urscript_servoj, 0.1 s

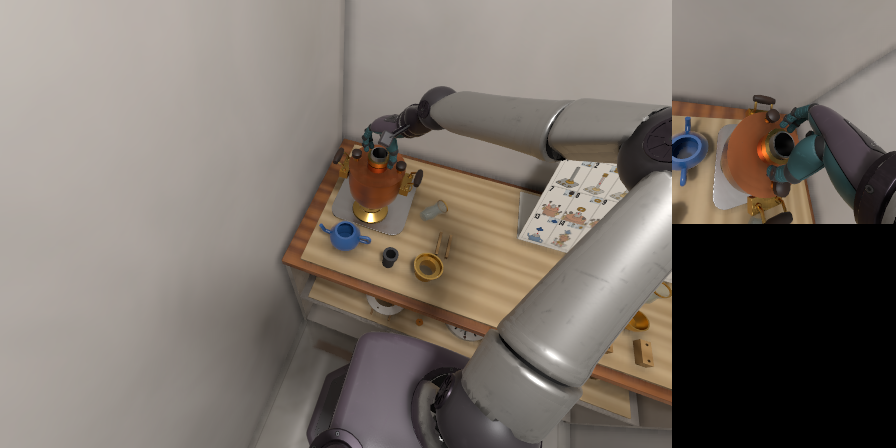R joints 14 47 50 91 -26 26 -21, 568 269 267, 0 -1 -100, 53 85 0, 65, tips 15 7 124, 24 87 126, 6 87 125, -10 40 66, -22 39 59. Torso joints 747. Base. Camera 6 178 857, 48 18 -86, 35 -94 0
servoj([0.2409, 0.8209, 0.8796, 1.5811, -0.4482, 0.4539, -0.3750])
rq_move(82)
set_thumb([0.015, 0.007, 0.124])
set_index([0.024, 0.087, 0.126])
set_middle([0.006, 0.087, 0.125])
set_ring([-0.010, 0.040, 0.066])
set_little([-0.022, 0.039, 0.059])
set_torso([0.747])
set_base([0.000, 0.000, 0.0000])

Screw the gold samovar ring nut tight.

servoj([0.2417, 0.8213, 0.8800, 1.5813, -0.4474, 0.4540, -0.3746])
rq_move(106)
set_thumb([0.015, 0.012, 0.124])
set_index([0.024, 0.083, 0.126])
set_middle([0.006, 0.082, 0.125])
set_ring([-0.010, 0.041, 0.066])
set_little([-0.021, 0.039, 0.059])
set_base([0.000, 0.000, 0.0002])
